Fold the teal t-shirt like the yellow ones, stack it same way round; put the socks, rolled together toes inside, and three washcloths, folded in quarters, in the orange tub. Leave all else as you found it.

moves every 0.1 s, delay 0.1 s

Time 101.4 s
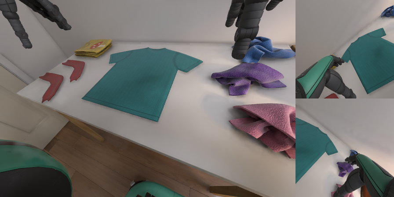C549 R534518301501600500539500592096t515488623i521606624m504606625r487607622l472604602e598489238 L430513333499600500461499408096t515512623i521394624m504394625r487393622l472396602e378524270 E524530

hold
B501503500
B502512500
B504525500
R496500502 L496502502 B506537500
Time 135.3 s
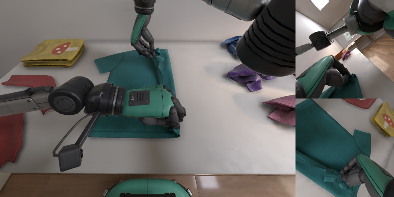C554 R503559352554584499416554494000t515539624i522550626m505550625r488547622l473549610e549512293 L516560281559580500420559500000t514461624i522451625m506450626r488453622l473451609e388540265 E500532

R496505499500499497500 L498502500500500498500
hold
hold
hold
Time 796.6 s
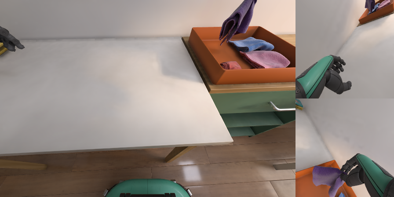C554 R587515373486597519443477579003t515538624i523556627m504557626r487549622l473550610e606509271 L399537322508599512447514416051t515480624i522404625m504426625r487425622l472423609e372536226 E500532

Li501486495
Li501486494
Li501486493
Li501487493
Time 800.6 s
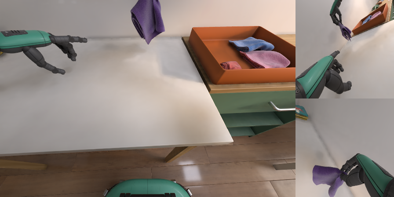C554 R504515373488598517443479579003t515538624i523556627m504557626r487549622l473550610e576498286 L433551329519596523439529426075t515481624i527356597m504426625r487425622l472423609e372530228 E500532

R480507499 L515505504501501499500
R481507499500499500500e488498502 L514505504501501499500e501480506
R482507499500499500500 L512504504501501499500e502485507
R484506499 L511504503501501499500e503485507
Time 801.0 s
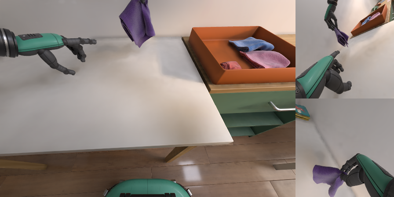C554 R495518373489598516442481579003t515538624i523556627m504557626r487549622l473550610e570498288 L440554331520595524439531427075t515481624i527356597m504426625r487425622l472423609e373520230 E500532

R486505499499500499500 L510503503
R489504499 L510502502501500499500
R491503499 L508502502501500499500
R493503500 L505502501
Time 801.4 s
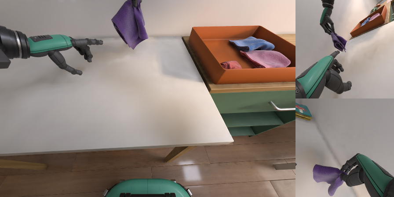C554 R487521373490598514441483579003t515538624i523556627m504557626r487549622l473550610e564498288 L445555332522594525438533429075t515481624i527356597m504426625r487425622l472423609e374513233 E500532

L503501500
R499500500 L501500500
hold
hold
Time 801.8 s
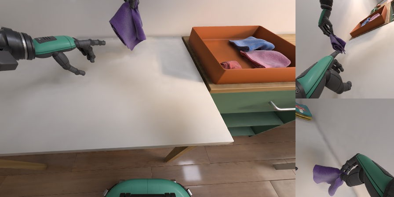C554 R486522373490598514441482579003t515538624i523556627m504557626r487549622l473550610e563499289 L447556333522594525438534429075t515481624i527356597m504426625r487425622l472423609e374512234 E500532

hold
hold
hold
hold
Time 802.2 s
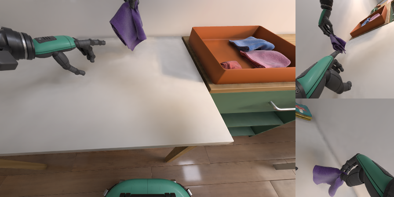C554 R485522373490598514441482579003t515538624i523556627m504557626r487549622l473550610e563499289 L447556333522594525438534429075t515481624i527356597m504426625r487425622l472423609e374512234 E500532

hold
hold
hold
hold
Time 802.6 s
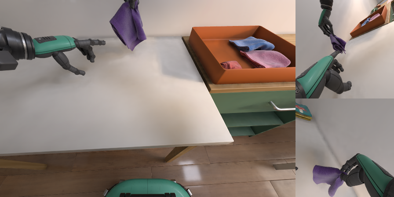C554 R486522373490598514441482579003t515538624i523556627m504557626r487549622l473550610e563499289 L447556333522594525438534429075t515481624i527356597m504426625r487425622l472423609e374512234 E500532

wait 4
L502499502
L503499505
L505498508
L506498510
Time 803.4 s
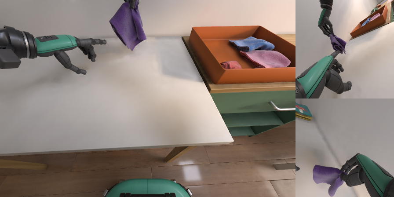C554 R486522373490598514441482579003t515538624i523556627m504557626r487549622l473550610e563499289 L447556334522594525438534429075t515481624i527356597m504426625r487425622l472423609e375510236 E500532

L507498511501501500500
L508498512
L509498513
L509498513
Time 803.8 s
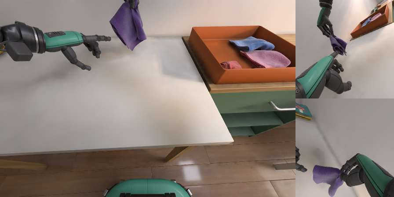C554 R486522373490598514441482579003t515538624i523556627m504557626r487549622l473550610e563499289 L450555339522594526438534430075t515481624i527356597m504426625r487425622l472423609e378504241 E500532

L510498513
L510498513
L509498512
L509498511
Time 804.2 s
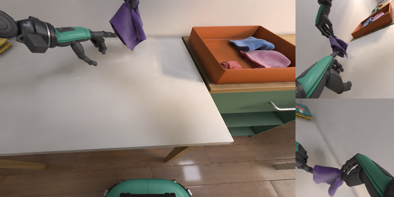C554 R486522373490598514441482579003t515538624i523556627m504557626r487549622l473550610e563499289 L455554345522594526438534430075t515481624i527356597m504426625r487425622l472423609e382500248 E500532

L508498510
L507498509
L506497508
L505498506
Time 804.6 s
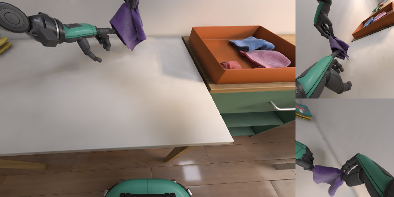C554 R486522373490598514441482579003t515538624i523556627m504557626r487549622l473550610e563499289 L459554350523594526438534430075t515481624i527356597m504426625r487425622l472423609e385498253 E500532

L503498503
hold
hold
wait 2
L500496500
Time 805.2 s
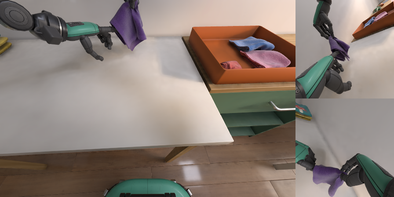C554 R486522373490598514441482579003t515538624i523556627m504557626r487549622l473550610e563499289 L460553351523594526438534430075t515481624i527356597m504426625r487425622l472423609e387497255 E500532

R500500499 L500493499
R500502499 L500489498500499500500
R500504500 L499488498
R500506500498498499500 L499487497
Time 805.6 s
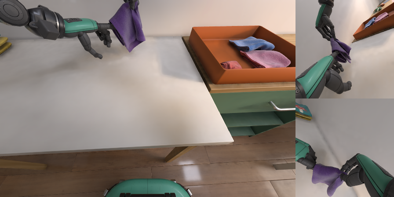C554 R485523373490598514441482579003t515538624i523556627m504557626r487549622l473550610e563499289 L460550350522594526438534429075t515481624i527356597m504426625r487425622l472423609e387496254 E500532

R500507500496497497500 L498489496
R499508500496497497500 L498490496
R499507500497498498500 L498492496
R500504500498499499500 L499495497
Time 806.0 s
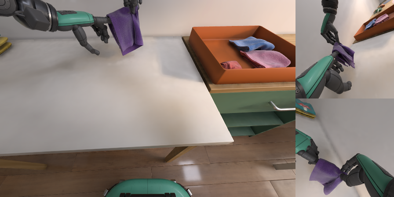C554 R485526373493599509438488578003t515538624i523556626m504557626r487549622l473550610e561500290 L459546349522594526438534429075t515481624i527356597m504426625r487425622l472423609e386495252 E500532

hold
L500500499
hold
hold
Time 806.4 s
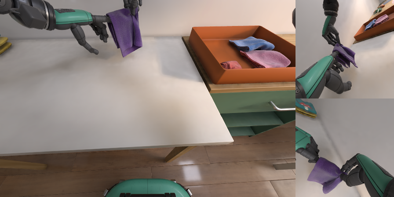C554 R485527373493599508438490577003t515538624i523555626m504557625r487549622l473550610e560501290 L458545348522594526438534429075t515481624i527356597m504426625r487425622l472423609e385495251 E500532

hold
hold
hold
hold
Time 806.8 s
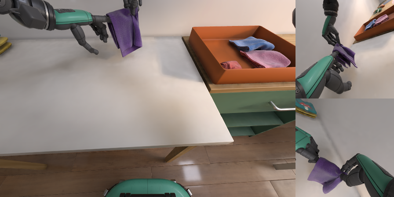C554 R485527373493599508438489577003t515538624i523555626m504557625r487549622l473550610e560501290 L459545348522594526438534429075t515481624i527356597m504426625r487425622l472423609e385495251 E500532

hold
hold
hold
hold
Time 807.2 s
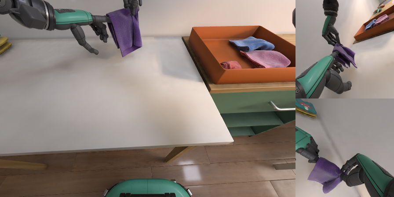C554 R485527373493599508438489577003t515538624i523555626m504557625r487549622l473550610e560501290 L459545348522594526438534429075t515481624i527356597m504426625r487425622l472423609e385495251 E500532

hold
hold
hold
hold
hold
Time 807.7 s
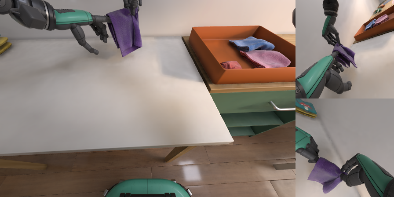C554 R485527373493599508438489577003t515538624i523555626m504557625r487549622l473550610e560501290 L459545348522594526438534429075t515481624i527356597m504426625r487425622l472423609e385495251 E500532

hold
R500503499 L500503500
R500507500 L500507500
R500511500 L500511499
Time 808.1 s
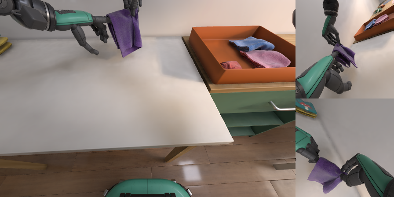C554 R485528373493599508438489577003t515538624i523555626m504557625r487549622l473550610e560501290 L459546349522594526438534429075t515481624i527356597m504426625r487425622l472423609e385496251 E500532

R500513500 L500513499
R500515500 L500514500
R501516500 L500515500
R501515500 L500516500
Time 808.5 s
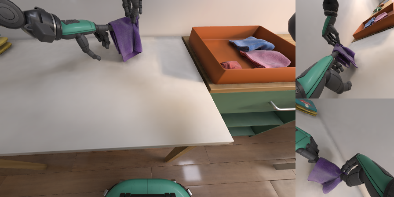C554 R485534373493599508438489577003t515538624i523555626m504557625r487549622l473550610e562504291 L459552349522594526438534429075t515481624i527356597m504426625r487425622l472423609e385497252 E500532

R500514500 L500514500
R500511499e502501501 L500511499
R500508499 L500509499
R500503500
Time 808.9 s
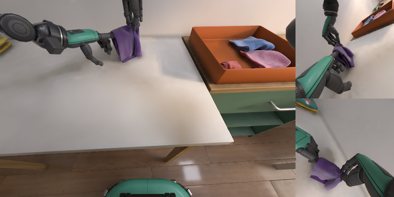C554 R485540373493599508438490577003t515538624i523555626m504557625r487549622l473550610e563506291 L459558348522594526438534429075t515481624i527356597m504426625r487425622l472423609e386498253 E500532

R500501500
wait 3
Rt504534483i497478490m500489495
Rt502522491i498489495m500497498r500507500l498506501
Rt500496499i499510500m500511500r499521502l497519501
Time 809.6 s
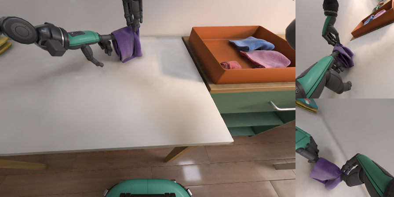C554 R485540373493599508438489577003t515538624i522556626m504557625r487549622l473550610e564506291 L459559349522594526438534429075t515481624i527356597m504426625r487425622l472423609e386498254 E500532

Rt500477501i500525500m501518500r500531501l499527500
Rt500474500i499520499m501517500r500523499
Rt500478500i500516498m500514500r501510498
Rt500492500i500505499m500507500r501503498l501507499
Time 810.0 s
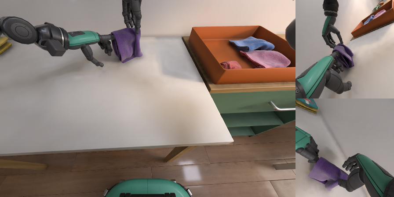C554 R485540373493599508438489577037t515521625i521575626m504573625r487576623l471575610e563506291 L459559349522594526438534429075t515481624i527356597m504426625r487425622l472423609e386498254 E500532

Rt500499500i500502500l501504499
hold
Ri500499500r500501500
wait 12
R499499496t500495500i500505500m500505500r500505500l501502500
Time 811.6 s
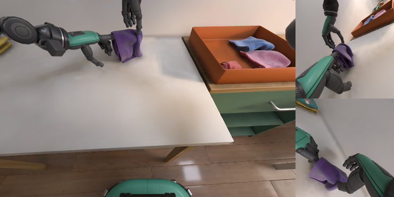C554 R485540373493599508438489577050t515514624i521579625m504579625r488580622l472582609e563506291 L459559349522594526438534429075t515481624i527356597m504426625r487425622l472423609e386498254 E500532

R497498493501499500500
R496498492l500502500
R496498492501499501500l500502500
R496498492501498501500l499502500
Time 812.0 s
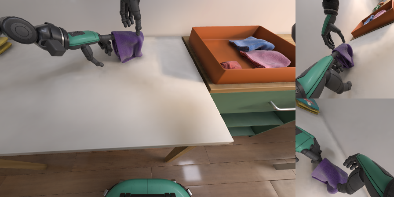C554 R484540370493599509437489577060t514509624i521584625m504584625r488584622l473584609e565505291 L459559349522594526438534429075t515481624i527356597m504426625r487425622l472423609e386498254 E500532

R496499492502498501500l500503500
R497500494
R497501495501499501500l500501500
R497504496501499501500
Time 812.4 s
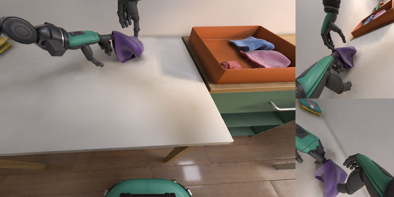C554 R482540367491599511435486575060t515509624i521584625m504584625r488585622l473587609e567505290 L459559349522594526438534429075t515481624i527356597m504426625r487425622l472423609e386498254 E500532

R498507496501499501500
R499509496501499501500
R500509498
R499509499
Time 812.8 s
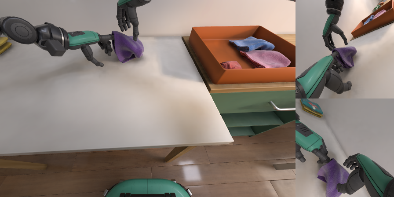C554 R482543366489599513434484574060t515509624i521584625m504584625r488585622l473587609e569506290 L459559349522594526438534429075t515481624i527356597m504426625r487425622l472423609e386498254 E500532

R500509499501500501500
R500506499
hold
hold
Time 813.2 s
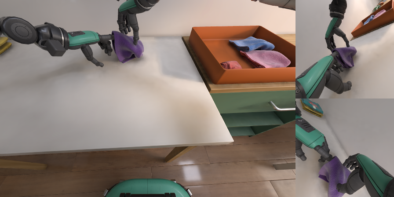C554 R481546366489598513435482574060t515509624i521584625m504584625r488585622l473587609e571508290 L459559349522594526438534429075t515481624i527356597m504426625r487425622l472423609e386498254 E500532

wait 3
R501497499498501500500t500496500i500505500m500505500r500505500l500502500
R502494498495502501500t500491500i500509500m500509500r500509500l500506499e499495498
R502492497494503502500
R502493497494503502500r500505500l500504499
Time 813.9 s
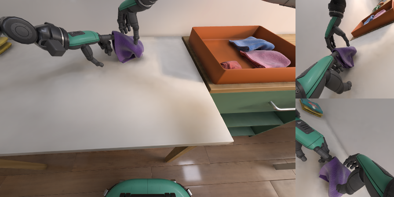C554 R482545365488599510436485575068t515505625i521589625m504589626r488589622l472590609e570507290 L459559349522594526438534429075t515481624i527356597m504426625r487425622l472423609e386498254 E500532

R502494497493503502500l500503499
R502495498492504502500
R502496499492504502500
R502497499492504503500
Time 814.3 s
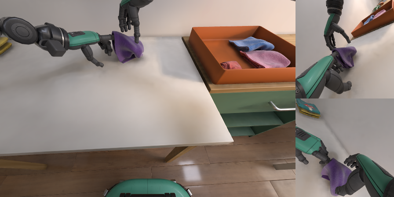C554 R483543364486599502439490579078t514500624i521593625m504593625r487594622l472594607e569506290 L459559349522594526438534429075t515481624i527356597m504426625r487425622l472423609e386498254 E500532

R501499499492504504500
R501500499491503504500
R501501500491503504500
R501502500491503505500
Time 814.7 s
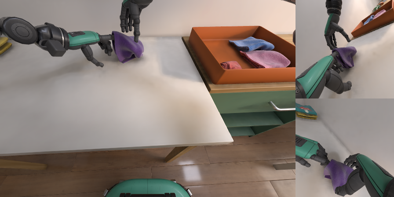C554 R483542363481598491445497583078t514500624i521593625m504593625r487594622l472595607e567508291 L459559349522594526438534429075t515481624i527356597m504426625r487425622l472423609e386498254 E500532

R501503500491503505500
R501503500492503505500
R501504499493503504500
R501505499495502503500
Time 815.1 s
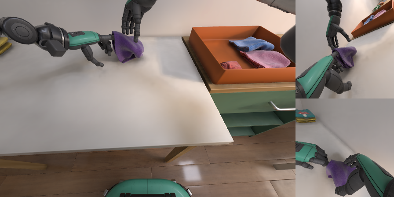C554 R483543363472593477449506586078t514500624i521593625m504593625r487594622l472595607e566510292 L459559349522594526438534429075t515481624i527356597m504426625r487425622l472423609e386498254 E500532

R499505498497501502500
R498506497498501501500
R497508497499500501500
R497509497499500501500
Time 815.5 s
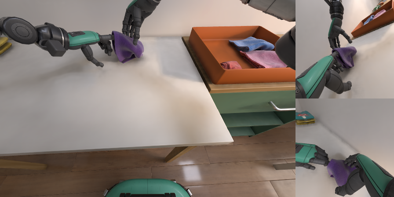C554 R483545362469591473450509586078t514500624i521593625m504593625r487594622l472595607e567512292 L459559349522594526438534429075t515481624i527356597m504426625r487425622l472423609e386498254 E500532

R496509497499500502500e502502500
R496509497
R497508497499501501500
R497508497
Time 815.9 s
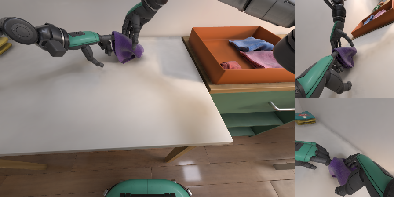C554 R481550361467590471450509586078t514500624i521593625m504593625r487594622l472595607e567514293 L459559349522594526438534429075t515481624i527357597m504426625r487425622l472423609e386498254 E500532

hold
hold
R500500500
hold
hold
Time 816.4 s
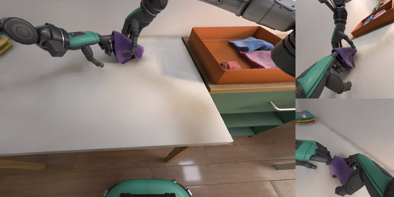C554 R480552360466590471451510587078t514500624i521593625m504593625r487594622l472595607e568515293 L459559349522594526438534429075t515481624i527357597m504426625r487425622l472423609e386498254 E500532

hold
Rt501505500i500495500m500495500r500495500l500496502
R500499500
R499499501t500505500i500495500m500495500r500495500
R499500502t500505500i500495500m500495500r500495500l500496501
R499500501t500505500i500495500m500495500r500495500l500493501
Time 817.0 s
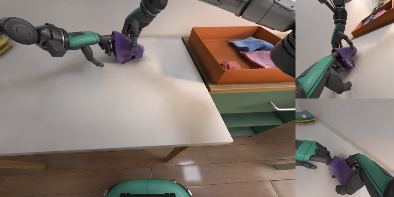C554 R480552361466590471451510587069t515504624i521588625m504588625r488589622l472591608e567515293 L459559349522594526438534429075t515481624i527356597m504426625r487425622l472423609e386498254 E500532

R499500501i500495500m500495500r500495500
R499499501t500504500i500495500m500495500r500495500l500495500
R499499501t500504500i500495500m500495500r500495500l500496500
R499500501t500504500i500495500m500495500r500495500l500496500
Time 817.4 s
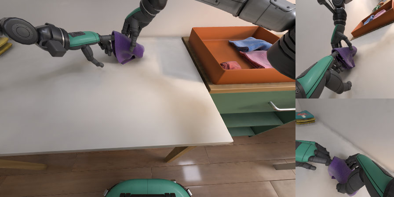C554 R480552361466589471451510587058t515509624i521583625m504582626r488583622l473584609e566515293 L459559349522594526438534429075t515481624i527356597m504426625r487425622l472423609e386498254 E500532

R500500501t500504500i500495500m500495500r500495500l500496500
R500500501t500504500i500495500m500495500r500495500l500496500
R499499501t500504500i500495500m500495500r500495500l500496500
R499499501t500504500i500495500m500495500r500495500l500496500
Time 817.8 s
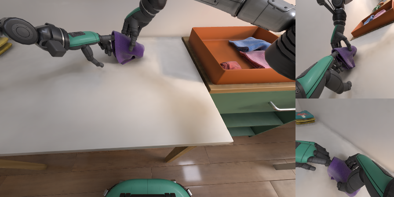C554 R479552362466589471451510587047t515514624i521577625m504576626r488577622l473579609e565515293 L459559349522594526438534429075t515481624i527356597m504426625r487425622l472423609e386498254 E500532

R499499501t500504500i500495500m500495500r500495500l500496500
Rt500505500i500495500m500495500r500495500l500496500
R500500500t500505500i500495500m500495500r500495500l500496500
Rt500505500i500495500m500495500r500495500l500495500
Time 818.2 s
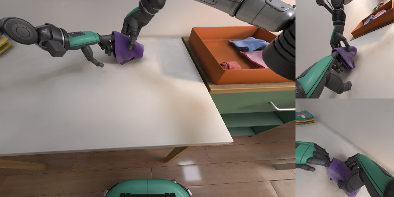C554 R479552363466589471451510587038t515518624i521571625m504571626r488571622l473574609e564516293 L459559349522594526438534429075t515481624i527356597m504426625r487425622l472423609e386498254 E500532

Rt500505500i500495500m500495500r500495500l500495500
Rt500505500i500495500m500494500r500495500l500495500
Rt500505500i500494500m500494500r500495500l500495500
Rt500505500i500494500m500494500r500495500l500495500
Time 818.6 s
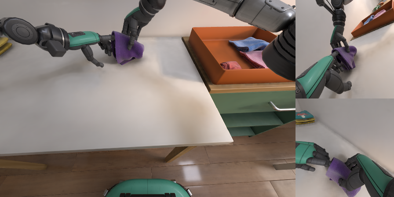C554 R479552363466589471451510587025t515524624i521565626m504564626r488564622l473568609e564516293 L459559349522594526438534429075t515481624i527356597m504426625r487425622l472423609e386498254 E500532

Rt500505500i500494500m500494500r500495500l500494500
Rt500505500i500494500m500494500r500495500l500494500
Rt500506500i500494500m500494500r500495500l500494500
Rt500506499i500493499m500494499r500495500l500494500
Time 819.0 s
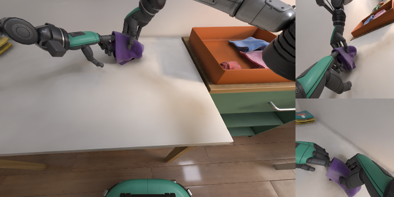C554 R479552363466590471451510587014t515529625i521559626m504557626r488559622l472562609e564516293 L459559349522594526438534429075t515481624i527357597m504426625r487425622l472423609e386498254 E500532

Rt500507499i500492499m500493499r500495500l500494500
Rt500504499i500492499m500493499r500494500l500494500
Ri500492498m500493499r500494500l500494500
Rt501512497m500496497r500495500l500495500
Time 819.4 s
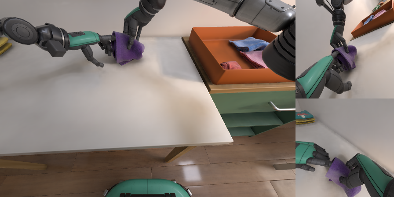C554 R479552363466590471451510587009t514529625i521554627m504552627r488552622l472554610e564516293 L459559349522594526438534429075t515481624i527357597m504426625r487425622l472423609e386498254 E500532

Rt503527492i498487495m500493496
Rt505540484i498482492m501490494
Rt506542481i498480490m501488493
hold
